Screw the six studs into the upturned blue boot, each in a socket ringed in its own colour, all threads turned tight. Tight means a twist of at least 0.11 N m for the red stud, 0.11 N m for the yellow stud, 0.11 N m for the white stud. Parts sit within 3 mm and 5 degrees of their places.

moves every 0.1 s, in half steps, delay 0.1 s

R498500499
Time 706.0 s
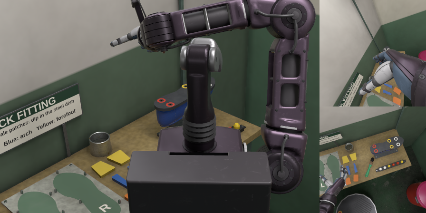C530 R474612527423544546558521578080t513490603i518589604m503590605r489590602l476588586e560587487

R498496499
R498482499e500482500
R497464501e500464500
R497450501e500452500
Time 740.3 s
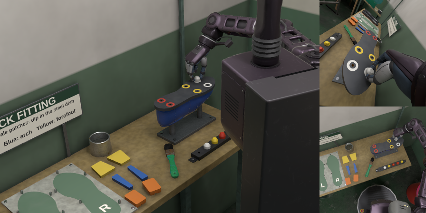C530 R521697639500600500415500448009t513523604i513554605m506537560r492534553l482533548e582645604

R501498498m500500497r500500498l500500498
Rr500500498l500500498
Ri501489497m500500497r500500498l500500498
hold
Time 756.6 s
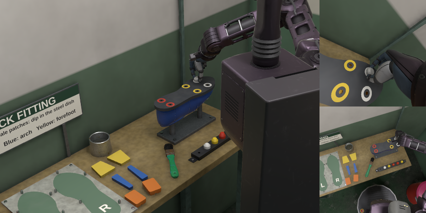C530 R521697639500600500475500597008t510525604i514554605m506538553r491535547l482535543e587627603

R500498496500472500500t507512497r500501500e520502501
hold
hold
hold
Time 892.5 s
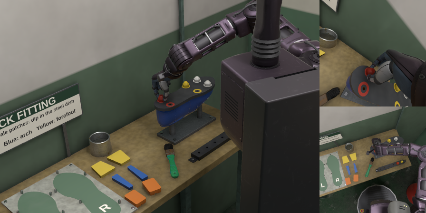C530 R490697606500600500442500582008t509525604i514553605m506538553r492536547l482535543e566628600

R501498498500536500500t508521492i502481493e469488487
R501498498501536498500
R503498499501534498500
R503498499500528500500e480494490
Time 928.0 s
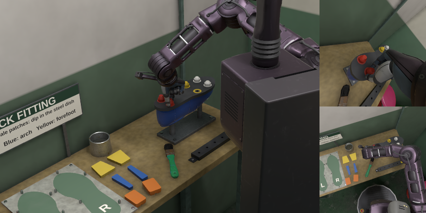C530 R497697598500600500540500592009t513524604i513554605m506538553r491535547l482535543e546617587

R501498498500522500500t501497500i500504500r500499500
Rt501497500i500504500
hold
R499500497t500498500i500501500m500499502r500500501l500500501
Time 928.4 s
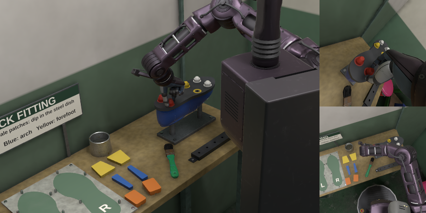C530 R497697598500600500553500585015t513521605i513558605m506538553r492535547l482535543e541615582

Rm500499505r500498502l500499503
Rr500499505
R501500498500498500500t499499500i500501500m500500505l500499504
R501500498500486500500m500500505r500500503
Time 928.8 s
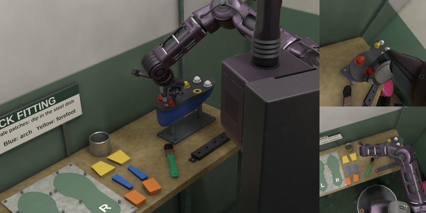C530 R497697598500600500553500585016t513519605i513559605m506537557r492533551l482534546e541616582

R501500498500466500500r500500502l500500502e522498518
R501500498500438500500r500500502e547510541
R501500498500414500500l501500501e573526560
R500500500500398500500e584520560
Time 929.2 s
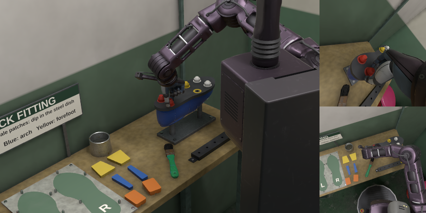C530 R497697598500600500525500597017t513519605i513560605m506537562r492533554l481533548e546616586

R500500500500390500500r500501501
R499500497499384502500l500500501e597516548
R500500496499386502500r500500501e606534548
R501500498500390500500
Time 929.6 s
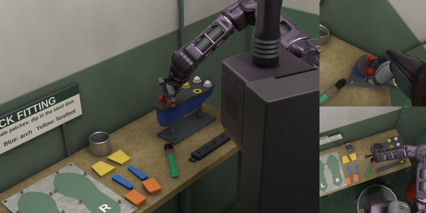C530 R497697598500600500451500587017t513519605i513560605m506537562r492534555l482533549e563619597

R502500501500394500500
R501500498500402500500e539478502
R500502496498410499500
R497500496500424500500
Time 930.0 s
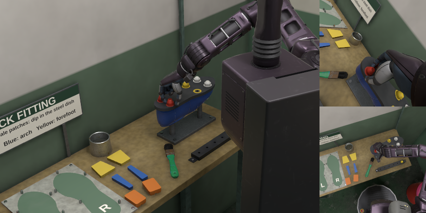C530 R498697598501600500406501533017t513519605i513560605m506537562r492534556l482533550e577621601

R496500500499438502500e498496499
R495500502501448503500
R499500502500440500500
R501500498501428498500
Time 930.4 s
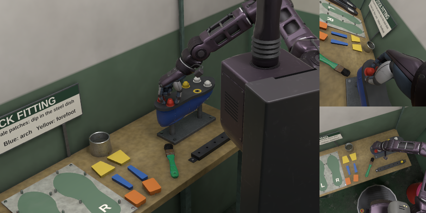C530 R497697599500600500400500492017t513519605i513560605m506537562r492534556l482533550e578619601

R501500498500412500500
R500500496500404500500e468580502
R498500495500400500500
R498500495500404500500
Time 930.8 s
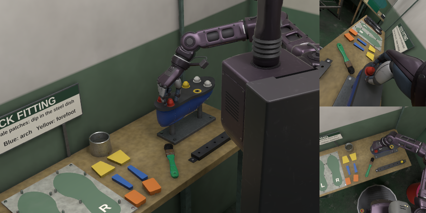C530 R498697599500600500422500437017t513519605i513560605m506537562r492534556l482533550e579639604

R498500495499432502500
R499500497500470500500e478518491
R501500498503492499500t500505500i500496500e490520497
R501500498503488499500
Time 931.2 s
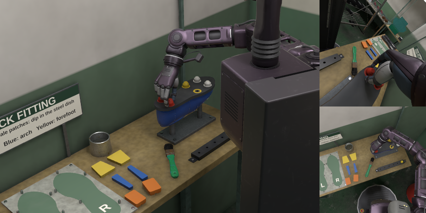C530 R497697598500600499452499412016t513520605i513559605m506537562r492534556l482533550e568646601

R501500498500478500500t500505500i500496500
R499500497500492500500t500505500i500496500
R499500497501518498500i500498500
R499500497503554499500t500504499i500496499
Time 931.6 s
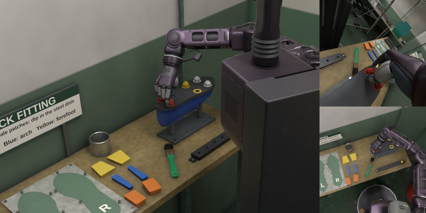C530 R497697598500600500457499410010t513523605i513556605m506537562r492534556l482533550e566647601

R501500498502580501500t501508497i501492497m500500498r500500498l500500498e573482518
R501500498500594500500t502512496i502489497m500500497
R500500500500600500500r500500497l501500498
R498500499500594500500t502510497m500500497l501501498e542440505
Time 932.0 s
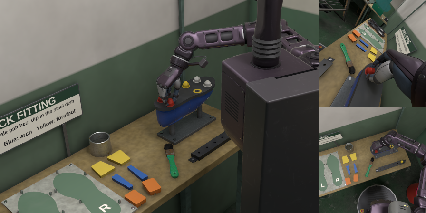C530 R497697598501600500412501452008t512525604i514555605m506537559r492533553l482533548e581642604

R498500499501586503500r500500498
R498500499499580502500m500500497r500500498l500500498
R499500497500576500500r500500498l500500498
R500500496498582499500e490488497
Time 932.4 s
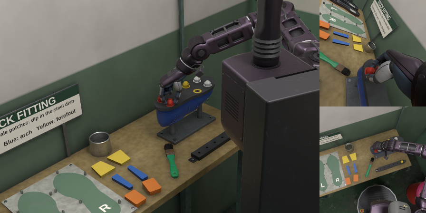C530 R497697598500600500400500506008t513525604i514555605m506537556r492533551l482534545e583629604

R501500498500592500500m500500498r500500498l500500498
R500500500500602500500
R498500499502608501500e447514494
R498500499500612500500m500501498r500501499l500501499e416478481
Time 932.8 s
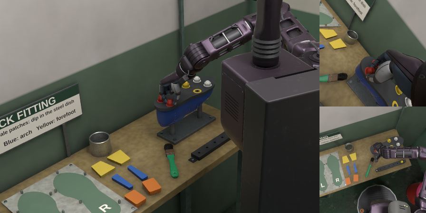C530 R498697598500600499419501559008t513525604i514555605m506537554r492533549l482534544e580632604

R498500499500614500500e393438463
R498500499501616498500e380424445
R500500500501616498500e388444438
R501500498501610498500t502511497i500491497r500501499e400460435
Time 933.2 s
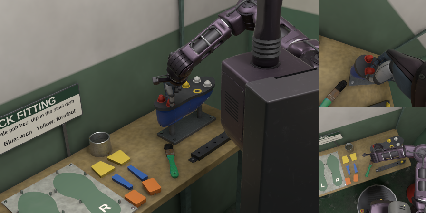C530 R497697598500600500485500599009t513524604i514554605m506538553r492534548l482535543e561623597

R501498498500602500500t502509498i500493498e415464433
R501498498500578500500t501504499i500497499e433474442
R499498497502552501500t500499500i501501500r500499501e459488462
R501498498500516500500t500497500i501503500
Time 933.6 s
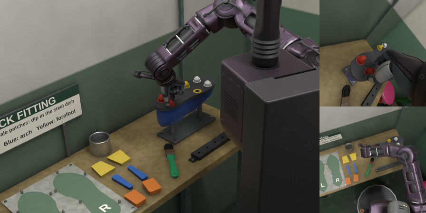C530 R497697598500600500546500589010t513524604i513555605m506538553r492535547l482535543e544616585

R501498498500486500500t500497500i501503500e509500509
R501500498500452500500e536506531
R501502498500426500500t500498500i500501500m500499502r500500501l500500501e559520552
R501500498500408500500i499501500m500499505r500500502l500499503e577528560
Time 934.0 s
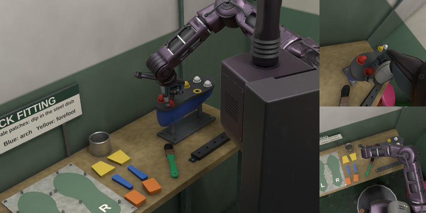C530 R497697598500600500524500597014t513520604i514558605m506538553r492534549l482535543e548617588

R501498498500398500500r500501504l500499502
R501500498500394500500i499501500m500500505r500500503l501498503
R500500496500392500500i499501500m499500505l501499503e594522544
R499500497498394499500r500500502l500500502e602546546
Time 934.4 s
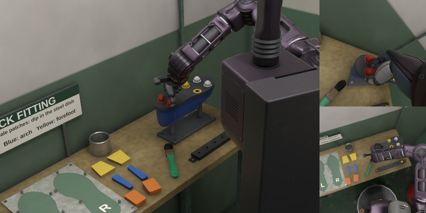C530 R497697598500600500462500593015t513519604i513559605m506537559r492534552l482533546e560618595

R500500500499396502500l500500501
R500500500499398502500m500500501l500500501
R500500496498402499500r499500502
R499500497498416499500l500500501e510468494
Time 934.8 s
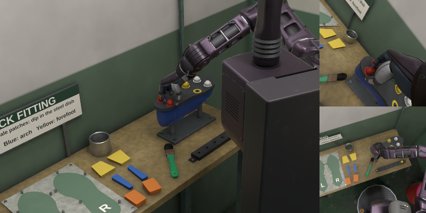C530 R498697598500600500411500545016t513519604i513560605m505536562r492534554l482533548e577624602

R498500499500432500500l500500501
R496500500501440503500i500500501l500500501e505508503
R496500498502440501500
R499500497500434500500
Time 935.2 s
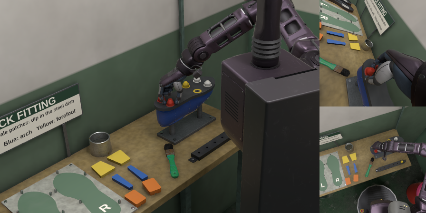C530 R497697598500600500400500499016t513519604i513560605m505536562r491534555l482533549e578620601

R501500498500424500500
R501500498500416500500
R500500496500414500500
R498500495500420500500t500505500i500493499
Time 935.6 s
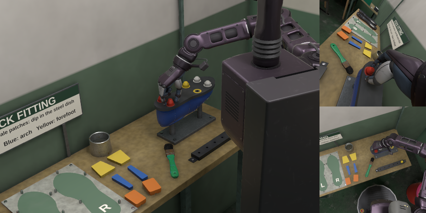C530 R498697599500600500418500443016t513519604i513560606m505536562r491534555l482533550e579640604

R497500496500438500500e455524491
R499500497500460500500i500493500
Rt500504500i500499500
Rt500502499i501496499
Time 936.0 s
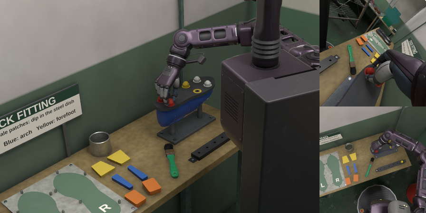C530 R497697598500600499439499421010t513523605i512556606m505536562r491534555l482533550e573643603

Rt500507498i501492497m500500499r500500498l501500499
Rt500511497i502487496m500500497l501500498
Ri502487496r500500498
R501498498500508500500t501517494i503481493m500500497r500500498l500500498
R501500498500524500500t502520493i504479492m500500497r500500498l500500498
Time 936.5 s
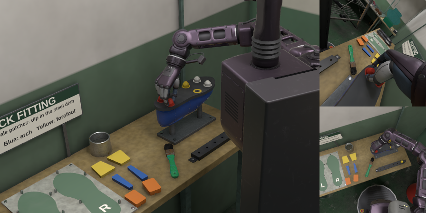C530 R497697598500600500439500421009t513524604i513555605m505537560r491534553l482533548e572644603

R501500498501550498500t502521493i504478492r500500498
R501500498503574499500m500500497r500500498l501501498
R501500498502588501500r500500498e542438505
R500500500502590501500t506520492m500500498r500500498l500501498
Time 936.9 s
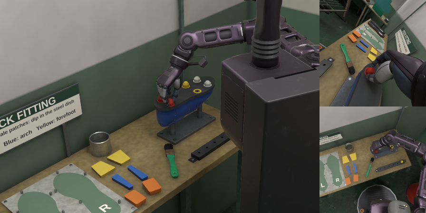C530 R497697598501600500418501443007t510525604i516554605m505537556r491534551l482533546e579640604

R498500499500582500500e495394487
R501500498500570500500t507520493m500501498r500501498l500500498e480408481
R502502496498564499500e484450488
R502502496498568499500e502504501
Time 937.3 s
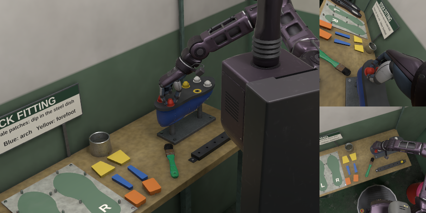C530 R497697598500600500400500495007t511525604i516554606m505537554r491534549l482534544e580623602

R501502498500574500500t508520492i500479491r500501499l500501500
R500500500502582501500
R500500500503588499500
R501500498502578501500
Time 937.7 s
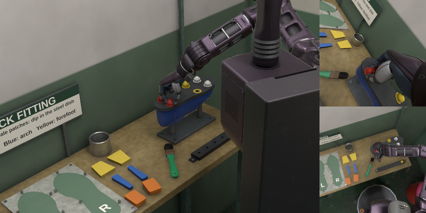C530 R497697598500600499413500550008t512525604i513554605m505538553r492536547l482535543e577626602

R501500498502558501500
R501500498500542500500e468500493
R501498498501536498500t509521492i503480492r500501499e467486490
R501498498501530498500
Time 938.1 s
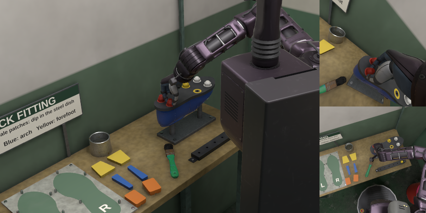C530 R497697598499600500438500579008t511525604i514553605m505538553r492536547l482535543e571627601

R501500498501520498500
R501500498500514500500
R501500498500512500500
R501500498500512500500t512521492i501479491e491492496
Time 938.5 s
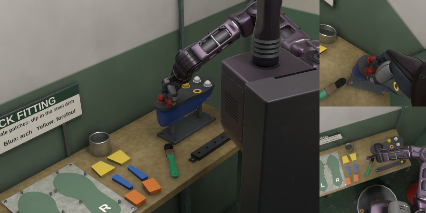C530 R497697598500600500449500586007t510525604i516553605m505538553r492537547l482535543e569627601

R501498498500512500500
R499498497500512500500
R496500496500512500500t511521492i495478490
R496500496500512500500e485494495
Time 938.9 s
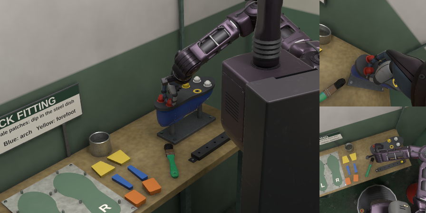C530 R498697599500600500457499590007t512525604i523552605m505538553r492537547l482535543e566626600

R496498496500512500500
R497498496500512500500e484488492
R499500497500514500500e483484489
R501500498500496500500e504504502
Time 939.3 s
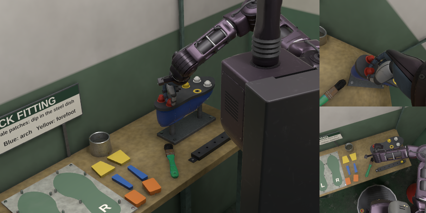C530 R497697599499600500464500593007t509525604i519552605m505538553r492537547l482535543e564624598

Rt515522492i498479491
hold
R501500498i499480491
Ri502482493
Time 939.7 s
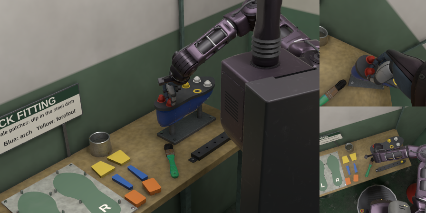C530 R497697598499600500461500592008t508525604i514552605m505538553r492537547l482535543e565625599

R504498497500500500500
hold
hold
hold
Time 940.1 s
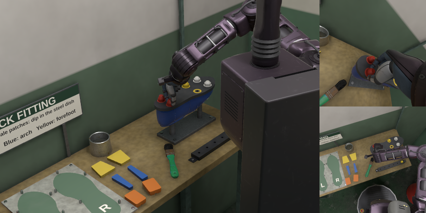C530 R497697598499600500460500592007t508525604i514553605m505538553r492537547l482535543e565625599

R501498498500500500500
hold
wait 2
R501498498500500500500
hold
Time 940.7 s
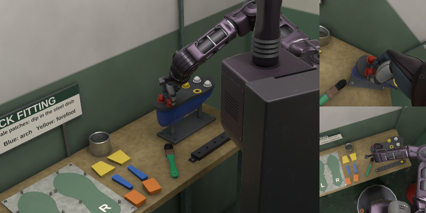C530 R497697598499600500459500591008t508525604i514553605m505538553r492537547l482535543e566625599

hold
hold
R501500498t513521492i502482493
R503500499503502499500t507509498i500492498
Rt500499500i499500500
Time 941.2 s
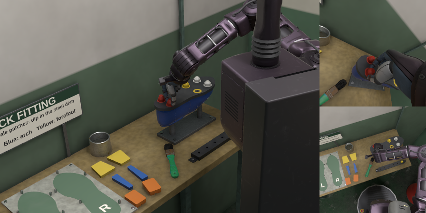C530 R497697598499600500458500591008t508525604i516552605m505538553r492537547l482535543e566625599

R503500499t500497500i499503500
Rt501496500i500504500
Rt503493500i499507500m500499503r500500501l500500501
Rt503495501i498507500m500500505r500498505l500500503
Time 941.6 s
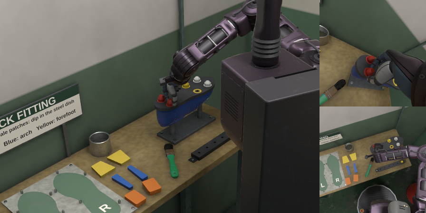C530 R497697599499600501459499591013t508521604i515556605m505538553r492537547l482535543e566625599

Rt503498501i498507500m500500505r500499504l500499503
R499490497500498500500t502500500i498505499m500500505r500498505l501498505
R499474497500494500500t502501500m500499504r500499504l501498503
R507454499500490500500i499499500m500499503r500499503l500500501
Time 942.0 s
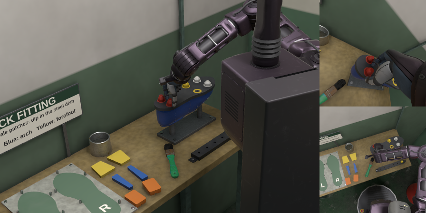C530 R498696599500600501458499591020t512518605i512564605m505537560r492534552l482533548e566625599

R521438503500486500500i501497501m500500502r500500502l500500502
R551446510500482500500e573458505
R585466518500478500500l500500501e605472509
R609488523499478497500l500500501e633486510
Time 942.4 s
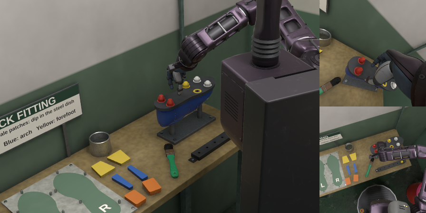C530 R507685601499600501447499585018t512518605i513562606m505537562r492534555l482533550e580617600

R617498525498478499500e640498500
R617502525500476500500
R614500523500476500500
R610512521499476497500
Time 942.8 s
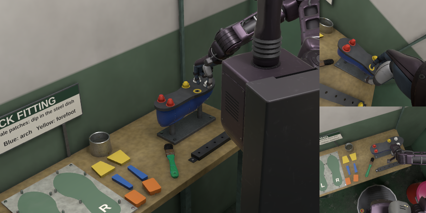C530 R528685606499600500435499576018t512518605i513561606m505537562r492534555l482533550e602617600

R604530520499478497500i499499500
R590558517501476498500
R569582514501476498500e576568473
R547594510500478500500e546580483
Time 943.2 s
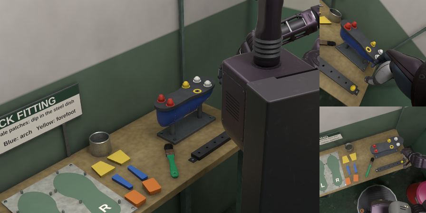C530 R548693610500600500424500565018t512518605i512561606m505537562r492534555l482533550e627624593

R528596507500480500500
R516584504501484498500
R509570500501486498500
R505552498500490500500
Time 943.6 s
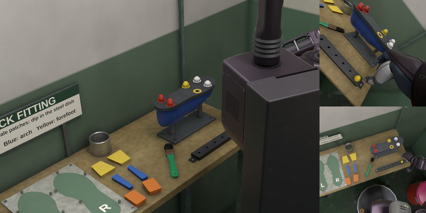C530 R554713611500600500415500553018t512518605i512561606m505537562r492534555l482533550e633638592

R504536500500492500500
R503520499
hold
hold
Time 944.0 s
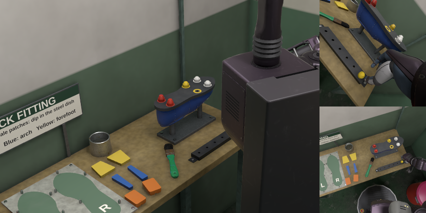C530 R554718611500600500413500550018t512518605i512561606m505537562r492534555l482533550e633641592

hold
hold
hold
R496498500
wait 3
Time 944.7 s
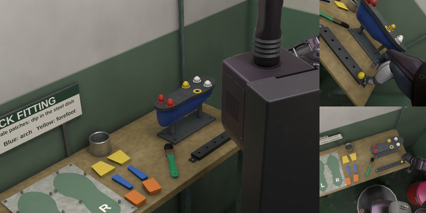C530 R554718611500600500413500550018t512518605i512561606m505537562r492534555l482533550e632641592

R499514497
R499530497
R499546497
R500552500
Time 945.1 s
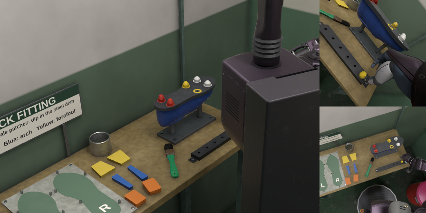C530 R554721611500600500413500550018t512518605i512561606m505537562r492534555l482533550e632643592

R498546499
R498532499t500506500i500492500
R499516497500500500500t500507500i501492500
R499506497t500507498i501492498m500500499l501500499
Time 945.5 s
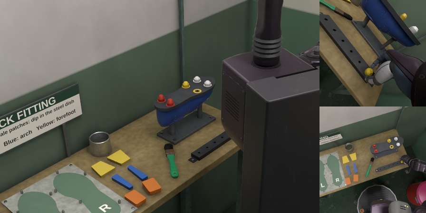C530 R554730611500600500413500550011t513522605i513555606m505537562r492534555l482533550e630649593

Rt500501500i500497500m500500501
Rt501505499i501493499m500499500
Rt501511498i502488497m500500498r500500498l500500498
Rt502516495i503484494m500500497
Rm500500497r500500498l500500498
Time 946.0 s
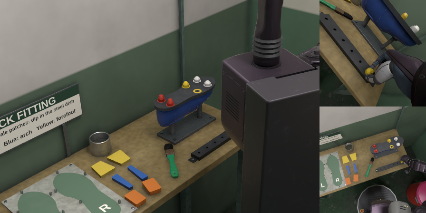C530 R554730611500600500413500550009t513523605i513553606m505536561r492534554l482533549e630649593

Rt502516495i502484494m500500497r500500498l500500498
R498498499r500500498
R498488499500496500500m500500497r500500498l501500498
R498474499500490500500
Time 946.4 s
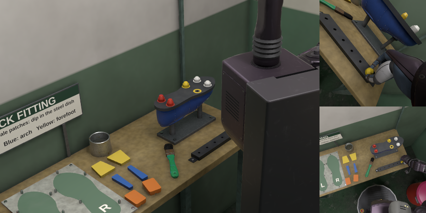C530 R554730611500600500413500550008t513524604i513553605m505537557r492534552l482533547e630649593

R498456499500482500500m500500497r500500498l500501498
R496442498500476500500e504448502
R491428500500468500500m500500498r500500498l500500498
R488418501500464500500e501436498
